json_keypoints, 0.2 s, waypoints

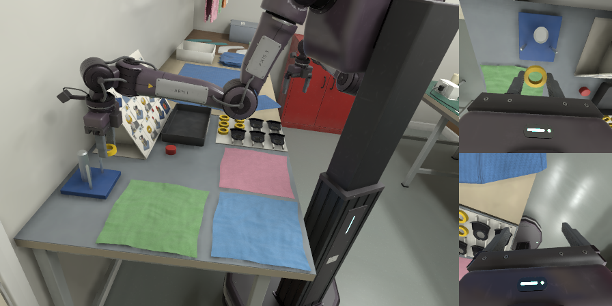R 494 -213 148, 0 0 -100, 0 -100 0, 110. L 185 659 146, 0 0 -100, 88 -47 0, 45. Base. Camera -538 678 606, 73 -41 -55, -42 -90 12
{"right": {"points": [494.6, -212.3, 268.0, 494.4, -147.5, 147.8, 494.4, -277.5, 148.1]}, "left": {"points": [185.2, 659.1, 266.3, 214.3, 643.5, 146.3, 156.6, 674.0, 146.2]}, "base": [0.0, 0.0, 0.000]}

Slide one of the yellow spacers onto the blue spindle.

{"right": {"points": [494.5, -212.7, 267.9, 494.4, -147.8, 147.9, 494.4, -277.8, 148.0]}, "left": {"points": [188.3, 652.6, 264.2, 212.3, 638.6, 144.3, 164.3, 666.0, 144.2]}, "base": [0.0, -0.2, 0.000]}
